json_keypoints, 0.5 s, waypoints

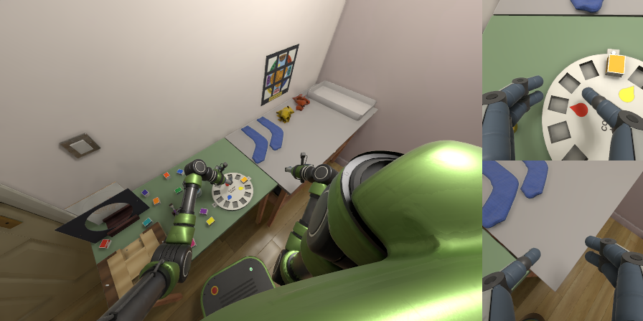R 401 -499 942, 52 -48 -71, -51 -84 19, 60, tips 0 -39 145, 12 38 147, -12 38 147. L 578 -168 851, 42 -50 -76, -89 -40 -23, 52, tips 0 35 145, 12 -34 146, -12 -34 147. Base. Camera 101 -34 1610, 55 -27 -79, -43 -90 0
{"right": {"points": [338.7, -441.4, 1026.5, 421.7, -465.7, 934.1, 380.6, -532.6, 949.5], "thumb": [0.0, -39.0, 145.4], "index": [11.5, 38.1, 146.6], "middle": [-11.5, 38.1, 146.6]}, "left": {"points": [527.7, -107.5, 941.5, 546.3, -182.0, 842.5, 610.1, -153.1, 858.9], "thumb": [0.0, 35.2, 145.5], "index": [11.5, -33.9, 146.4], "middle": [-11.5, -33.7, 146.9]}, "base": [0.0, 0.0, 0.000]}

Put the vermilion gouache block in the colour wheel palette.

{"right": {"points": [338.8, -441.7, 1026.2, 421.5, -466.6, 933.9, 380.9, -532.7, 949.2], "thumb": [0.0, -38.7, 145.5]}, "left": {"points": [589.4, 15.9, 933.9, 659.8, -31.9, 842.1, 689.2, 31.0, 859.8], "thumb": [0.0, 34.7, 145.0], "index": [11.5, -34.0, 146.3], "middle": [-11.5, -34.0, 146.9]}}
